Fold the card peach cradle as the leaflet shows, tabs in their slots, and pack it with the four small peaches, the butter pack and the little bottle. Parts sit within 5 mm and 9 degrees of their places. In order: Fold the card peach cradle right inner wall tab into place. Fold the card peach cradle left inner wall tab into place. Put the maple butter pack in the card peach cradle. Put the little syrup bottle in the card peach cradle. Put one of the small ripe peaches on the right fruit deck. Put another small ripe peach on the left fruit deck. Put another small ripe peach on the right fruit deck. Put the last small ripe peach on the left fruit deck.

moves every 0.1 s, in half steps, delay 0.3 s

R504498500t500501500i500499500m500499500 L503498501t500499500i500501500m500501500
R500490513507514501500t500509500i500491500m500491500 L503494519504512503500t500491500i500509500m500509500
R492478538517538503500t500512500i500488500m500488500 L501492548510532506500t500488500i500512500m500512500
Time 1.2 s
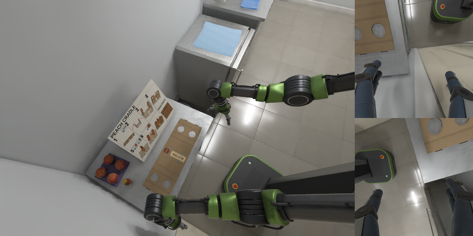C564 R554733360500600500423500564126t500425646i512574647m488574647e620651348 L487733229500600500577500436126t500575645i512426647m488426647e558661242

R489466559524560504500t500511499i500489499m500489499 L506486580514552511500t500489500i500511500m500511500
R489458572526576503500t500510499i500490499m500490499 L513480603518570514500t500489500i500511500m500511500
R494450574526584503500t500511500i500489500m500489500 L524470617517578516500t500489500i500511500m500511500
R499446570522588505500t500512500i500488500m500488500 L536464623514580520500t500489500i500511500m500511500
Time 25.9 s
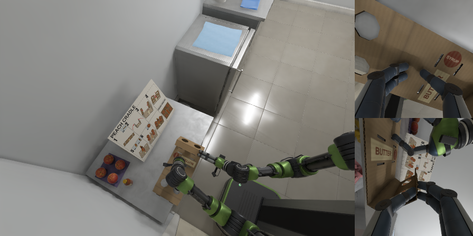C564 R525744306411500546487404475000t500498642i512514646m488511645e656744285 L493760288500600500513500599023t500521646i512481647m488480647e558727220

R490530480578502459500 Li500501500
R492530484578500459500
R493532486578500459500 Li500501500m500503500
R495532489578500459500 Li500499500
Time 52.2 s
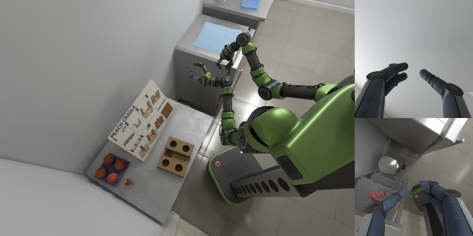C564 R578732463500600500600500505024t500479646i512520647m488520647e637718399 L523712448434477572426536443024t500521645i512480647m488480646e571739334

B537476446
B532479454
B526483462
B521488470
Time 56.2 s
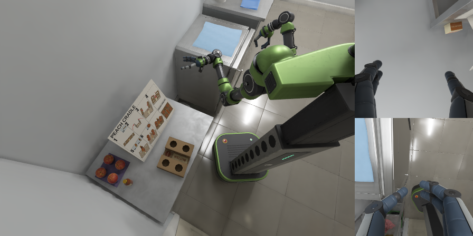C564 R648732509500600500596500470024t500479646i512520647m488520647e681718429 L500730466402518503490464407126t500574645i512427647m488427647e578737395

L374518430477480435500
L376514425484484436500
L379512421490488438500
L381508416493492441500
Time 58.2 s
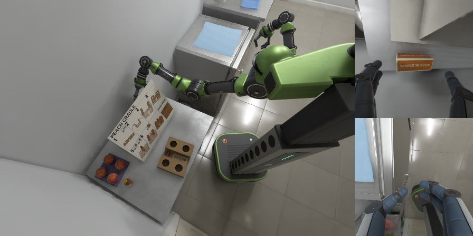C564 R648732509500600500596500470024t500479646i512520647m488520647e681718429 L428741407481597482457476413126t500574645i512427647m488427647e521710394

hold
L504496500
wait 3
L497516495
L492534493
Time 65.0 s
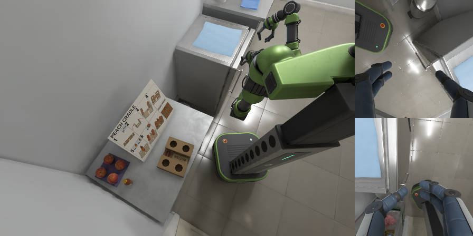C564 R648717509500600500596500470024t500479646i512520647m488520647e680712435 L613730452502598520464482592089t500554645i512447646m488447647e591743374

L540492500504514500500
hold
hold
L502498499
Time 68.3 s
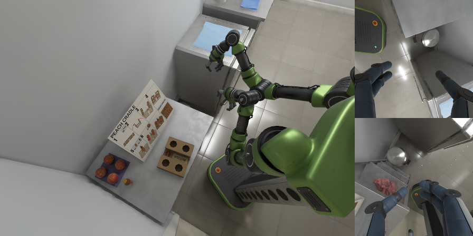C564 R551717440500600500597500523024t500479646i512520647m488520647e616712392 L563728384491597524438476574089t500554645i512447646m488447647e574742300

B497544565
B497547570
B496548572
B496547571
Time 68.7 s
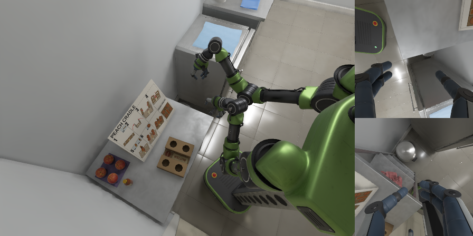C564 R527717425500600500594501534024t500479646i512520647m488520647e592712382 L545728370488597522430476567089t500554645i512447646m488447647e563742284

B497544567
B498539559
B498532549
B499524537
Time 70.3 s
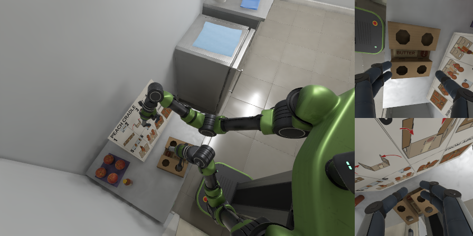C564 R456717345500600500573500568024t500479646i512520647m488520647e536712336 L494728303481597516409476534089t500554645i512447646m488447647e545742234

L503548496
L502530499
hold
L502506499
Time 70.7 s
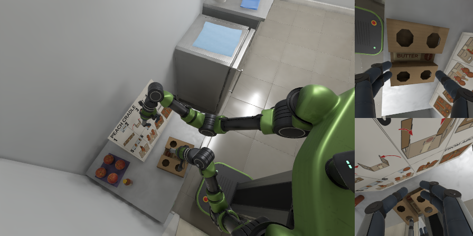C564 R456717345500600500573500568024t500479646i512520647m488520647e536712336 L495738302480597516409476534089t500554645i512447646m488447647e549744226

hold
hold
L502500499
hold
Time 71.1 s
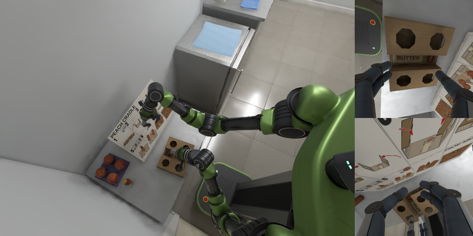C564 R456717345500600500573500568024t500479646i512520647m488520647e536712336 L495742302480597517409475534089t500554645i512447646m488447647e550744223

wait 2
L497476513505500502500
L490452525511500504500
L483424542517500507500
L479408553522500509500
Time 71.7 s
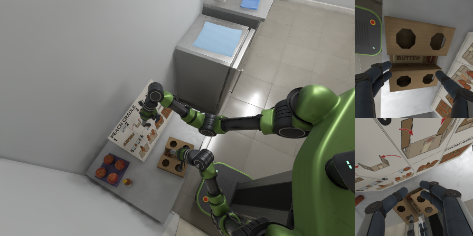C564 R456717345500600500573500568024t500479646i512520647m488520647e536712336 L495743302480597517409475534089t500554645i512447646m488447647e550744223

L477398558523500511500
L476394561526500512500
L476392561526500512500
L477396558526500512500
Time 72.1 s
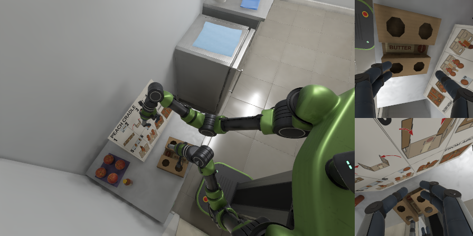C564 R456717345500600500573500568024t500479646i512520647m488520647e536712336 L492731309476594526410469531089t500554645i512447646m488447647e547743230

L479412548521500510500
L485432537515500508500
L491458522
hold
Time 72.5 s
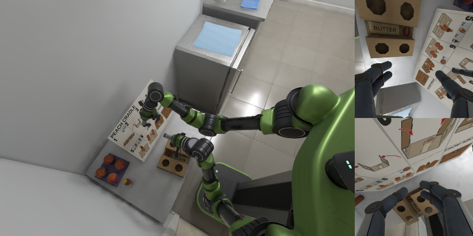C564 R456717345500600500573500568024t500479646i512520647m488520647e536712336 L488716318471588537412460527089t500554645i512447646m488447647e542740243

L499490503503500501500
hold
hold
hold
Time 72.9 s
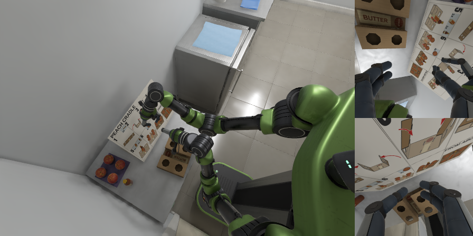C564 R456717345500600500573500568024t500479646i512520647m488520647e536712336 L486707324468585542414456524089t500554645i512447646m488447647e539737249

B501499505
B503499519
B505499537
B507499550
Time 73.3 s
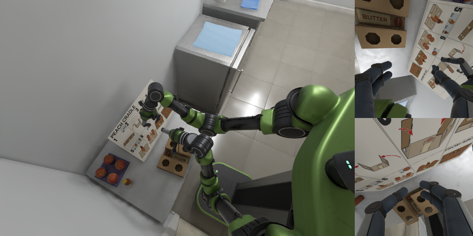C564 R456717345500600500573500568024t500479646i512520647m488520647e536712336 L485707323468585543414456524089t500554645i512447646m488447647e539737249

B508499555
B507499552
B505499539
L506498499 B502500520
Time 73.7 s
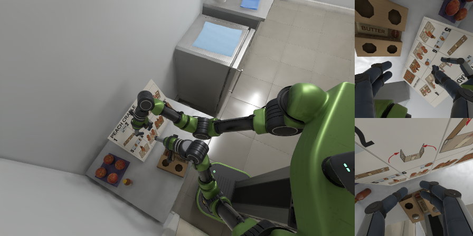C564 R446717333500600500566500575024t500479646i512520647m488520647e527712332 L478707314464585539412456515089t500554645i512447646m488447647e538737245

hold
hold
hold
L500500500
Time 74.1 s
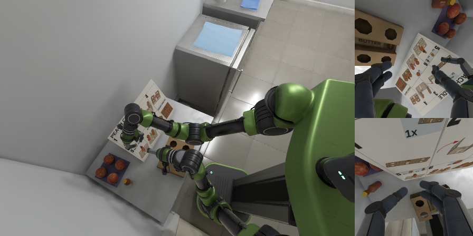C564 R436717315500600500557500582024t500479646i512520647m488520647e517712324 L470707300460585535410456505089t500554645i512447646m488447647e538737240

hold
hold
hold
R507486528495508498500t500498500i500502500m500501500
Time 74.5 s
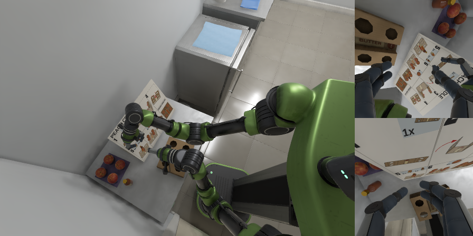C564 R437717316500600500557500582024t500479646i512520647m488520647e517712324 L470707301460585535410456505089t500554645i512447646m488447647e539737239

R510472557490518494500t500490500i500510500m500510500
R515458593485526492500t500484500i500516500m500516500
R522448612481532489500
R528444625479534490500
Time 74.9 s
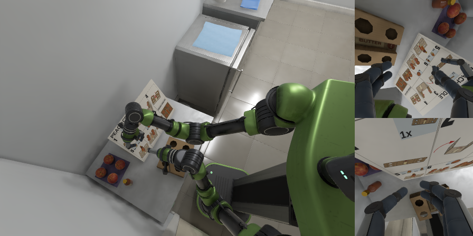C564 R437716318500600499559501581026t500478646i512521647m488521647e517712325 L470707301460585535411456505089t500554645i512447646m488447647e539737240

R534442628478536491500
R537442629479534493500
R539444630477532494500
R541448629478530495500
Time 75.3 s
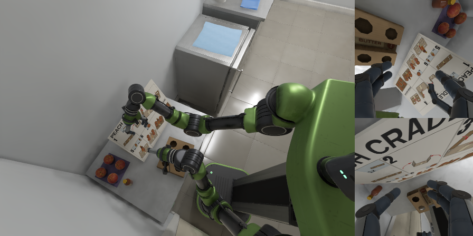C564 R440708335505599488572505569055t500463646i512535647m488535647e515708335 L470707301460585535410456505089t500554645i512447646m488447647e539737240

R542452631478528500500
R545458632478526504500
R543462633477522507500
R542470635477520511500
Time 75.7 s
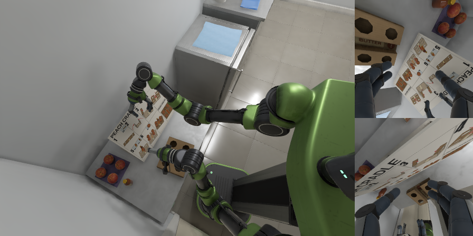C564 R445701354505597476582510556056t500463646i512536647m488536647e517704350 L470707301460585535410456505089t500554645i512447646m488447647e539737239

R540478636478520518500
R535488639477520525500
R530498639475522530500
R521512639473528531500
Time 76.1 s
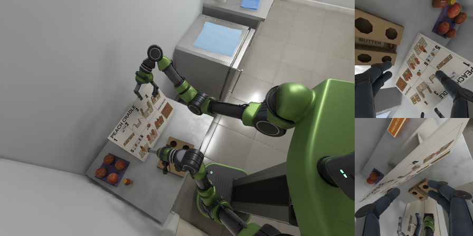C564 R452694378497592461589521541056t500463646i512536647m488536647e523700364 L471707301460585535410456505089t500554645i512447646m488447647e539737239

R513528634468536531500
R496552623464546527500
R480576605458554518500
R463598578454556507500
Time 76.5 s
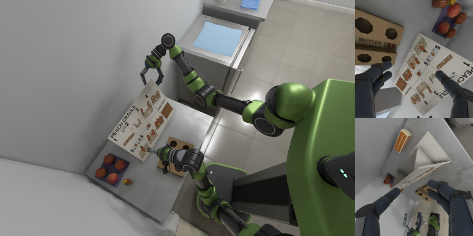C564 R455694401477583450588539525056t500463646i512536647m488536647e532699377 L471707301460585535411456505089t500554645i512447646m488447647e539737239

R452614552454556496500
R443624526454554489500
R443630506456550484500
R442630491460546482500
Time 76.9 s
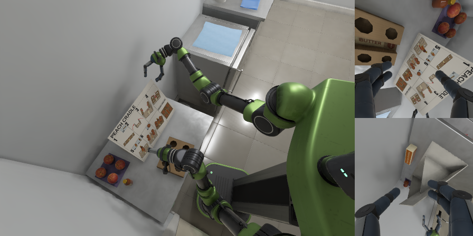C564 R451706417455567442587549489056t500463646i512536647m488536647e541702381 L471707301460585535411456505089t500554645i512447646m488447647e539737239

R444630476463542480500
R443624466469536482500
R445616456475530486500
R448590454486520489500
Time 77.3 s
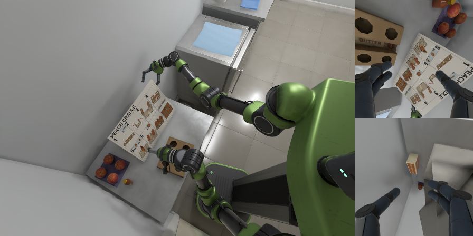C564 R442726419444557440583534455056t500463646i512536647m488536647e541706378 L470707301460585535410456505089t500554645i512447646m488447647e539737239

R459562458
R474534470
R487514482500502500500
R496504491
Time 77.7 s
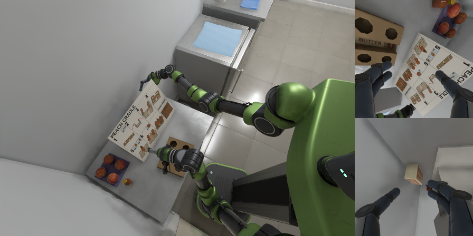C564 R434743414439554441577521440056t500463646i512536647m488536647e539710372 L470707301460585535410456505089t500554645i512447646m488447647e539737239

hold
R500498496500500500500
hold
hold
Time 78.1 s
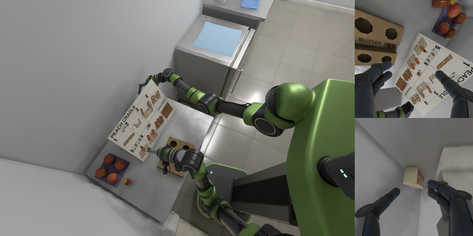C564 R430747411439554442576520438056t500463646i512536647m488536647e537710370 L470707301460585535410456505089t500554645i512447646m488447647e539737239

hold
hold
R503496496
hold
R502496495
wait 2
R503496496
hold
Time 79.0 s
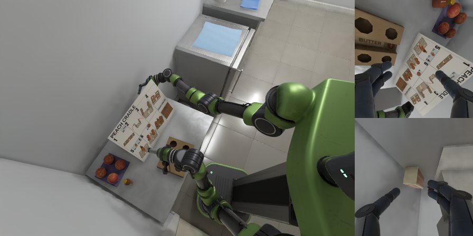C564 R430747411439554442576520438056t500463646i512536647m488536647e537710370 L470707301460585535410456505089t500554645i512447646m488447647e539737239

hold
R488500484
R472506469
R457514454
R453524450
R462534459
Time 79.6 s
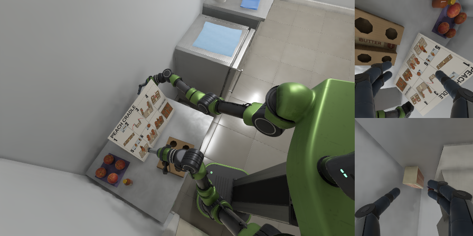C564 R429747410439554442576520438056t500463646i512536647m488536647e537710370 L471707301460585535411456505089t500554645i512447646m488447647e539737239

R475538472
R490530485
hold
hold
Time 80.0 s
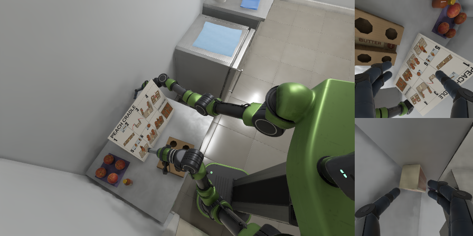C564 R422751403439554442576520439056t500463646i512536647m488536647e533709367 L470707301460585535410456505089t500554645i512447646m488447647e539737239

hold
hold
Rt500504500i500496500m500496500
R500498496t500512500i500488500m500488500
Rt500512500i500488500m500488500
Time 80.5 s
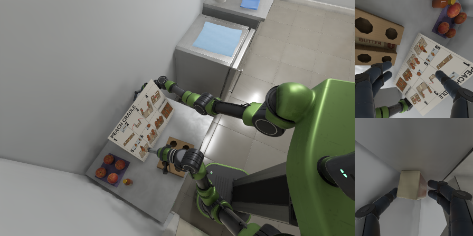C564 R421755402439554442576520438056t500463646i512536647m488536647e532707368 L471707301460585535411456505089t500554645i512447646m488447647e539737239

R500498496t500498500i500488500m500488500
Rt500503499i500498499m500499499
R500496496t500511497i500495498m500496498
Rt500521494i500493497m500493497
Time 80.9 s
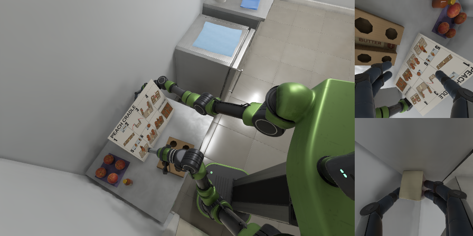C564 R421755402439554442576520438040t500471646i512528647m488527647e531707368 L470707301460585535410456505089t500554645i512447646m488447647e539737239

R503492496t500519494i500489497m500490497
R505484497i500485496m500487497
R507476501t500515496m500486497
R512468505i500484496m500485496
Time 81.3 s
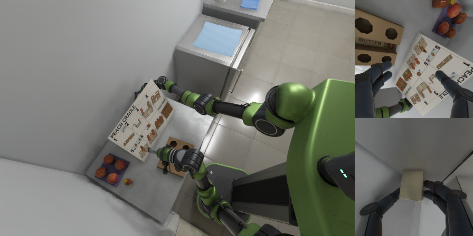C564 R420755402439554442576520438038t500473645i512528647m488527646e531707368 L470707301460585535410456505089t500554645i512447646m488447647e539737239

R516464510
R515468508
R511478504
hold
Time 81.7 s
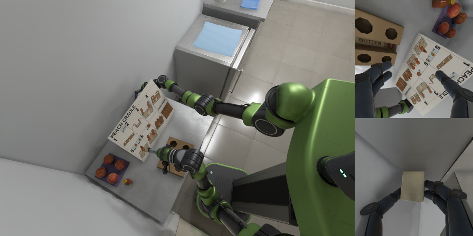C564 R421752402439554442576520438036t500474644i512528647m488527647e532708367 L470707301460585535410456505089t500554645i512447646m488447647e539737239

hold
hold
R520478513
R537460531
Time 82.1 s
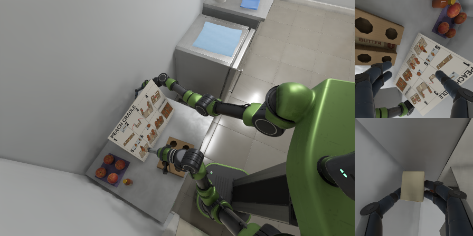C564 R423749403439554442576520438036t500474644i512528647m488527646e534710367 L470707301460585535410456505089t500554645i512447646m488447647e539737239

R565442551
R585438563501496502500
R605452564503492501500
R619472562506486499500
R628496553509482500500
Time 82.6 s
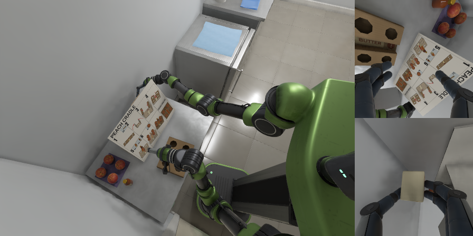C564 R427745408439554442576520438036t500474644i512528647m488527646e536711368 L470707301460585535410456505089t500554645i512447646m488447647e539737239

R631510545509478500500
R635522534509476500500
R637528524507474501500
R639530512506472499500
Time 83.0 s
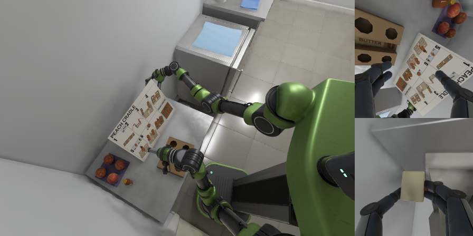C564 R445740418442556440580522443036t500474644i512528647m488526646e545713373 L471707301460585535410456505089t500554645i512447646m488447647e539737239

R640526500504472500500
R637520479504472498500
R631516458501472497500
R618508431496472497500
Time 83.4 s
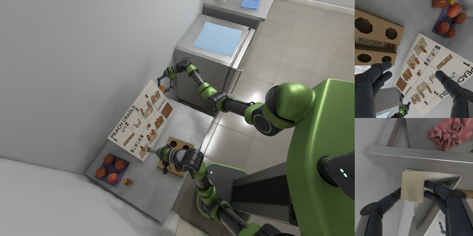C564 R467745423451559436586524456036t500474644i512528647m488526646e553715376 L470707301460585535410456505089t500554645i512447646m488447647e539737239

R602502408494474496500
R582496386491476495500
R564492373489478496500
R552490365487480497500
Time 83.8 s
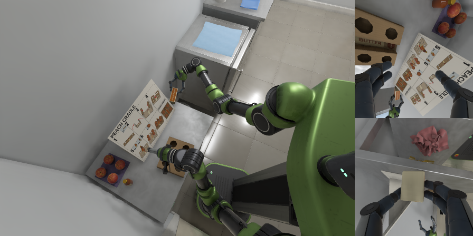C564 R488748419461560430592524469036t500474644i512528647m488526646e562722373 L471707301460585535410456505089t500554645i512447646m488447647e539737239

R540494369488484499500
R528506395491488500500
R518518424493490499500
R510518457
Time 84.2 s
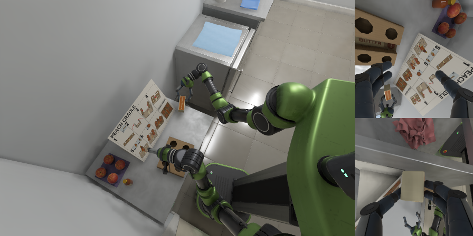C564 R500747400471557423596521480036t500474644i512528647m488526646e568732361 L470707301460585535410456505089t500554645i512447646m488447647e539737239

R505512478
hold
R502500495498500501500
hold
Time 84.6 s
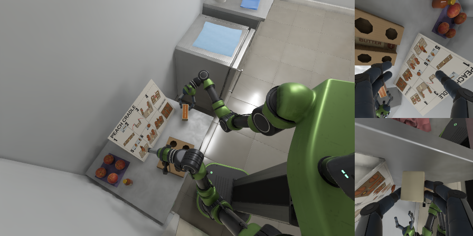C564 R504749386476555420597520484036t500474644i512528647m488526646e572737351 L471707301460585535410456505089t500554645i512447646m488447647e539737239

hold
R501510497
R501524497
R501532497
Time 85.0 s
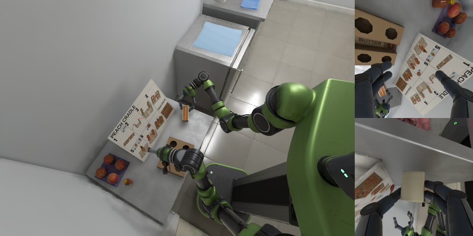C564 R504750385476554419597520485036t500474644i512528647m488526646e572737350 L470707301460585535410456505089t500554645i512447646m488447647e539737239

R501528497
R501518497
hold
hold
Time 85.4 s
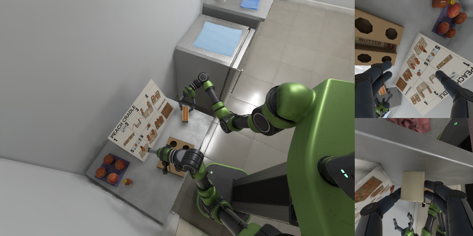C564 R504752385476554419597520485036t500474644i512528647m488526646e572737350 L470707301460585535410456505089t500554645i512447646m488447647e539737239

hold
hold
Rt500508498i500492498m500494498 L484498477500494500500
Rt500501500i500499500m500500501 L467498451500486500500
